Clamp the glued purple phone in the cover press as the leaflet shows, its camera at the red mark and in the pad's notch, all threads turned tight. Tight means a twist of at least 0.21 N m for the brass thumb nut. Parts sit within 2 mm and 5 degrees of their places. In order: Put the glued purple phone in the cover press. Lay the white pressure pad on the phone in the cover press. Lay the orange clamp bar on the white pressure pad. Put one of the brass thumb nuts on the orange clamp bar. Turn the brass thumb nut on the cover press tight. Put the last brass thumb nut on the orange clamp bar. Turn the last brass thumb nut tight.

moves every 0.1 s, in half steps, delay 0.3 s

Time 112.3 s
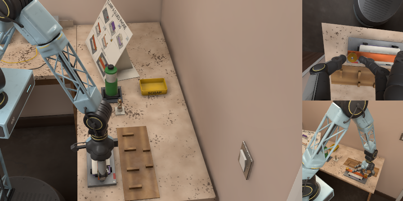C540 R468799506500600501461499592037t500469676i530624658m500529678r470625657e408631514

R498504500502400498500t500509500m500491500
R500504498502436500500t500511500m500494500
Rt500505500m500499499e493508477
R500502502500500500500t500501499m500494498
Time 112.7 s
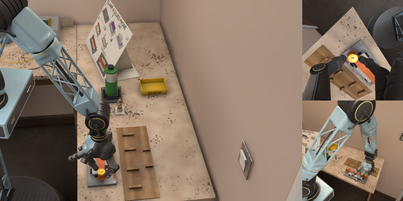C540 R468799506500600501411499546034t500470676i530624658m500527678r470625657e405633506

R498502500500506500500t500504498i500498501m500487496r500496503e496504489
R498502502500512500500t500507497i500494505m500482494r500493506
R500502500500524500500t500509497i500491508r500493506
R500500500500554500500t500510496i500492506m500483494r500492506
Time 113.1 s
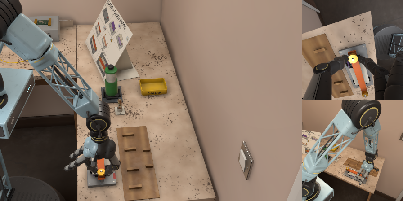C540 R469799505499600502402499519027t500475676i530624658m500525679r470625657e403635501

R500500502500586502500i500494504r500492506
R500500500500604502500i500495504r500492506
R500500500500608502500i500493504r500492505
R500500500498608502500t500509497i500493504r500492505
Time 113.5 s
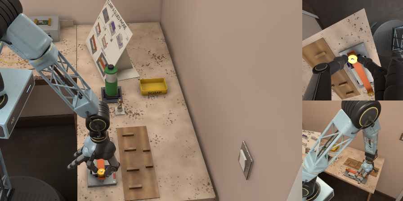C540 R468799505500600502412499547025t500475676i530613667m500523678r470616664e405633504

R500500502498610502500i500496503r500492505
R500500502498612502500i500495503r500492505
R500500500500612502500
R502500500500612502500i500500499m500484495r500496502
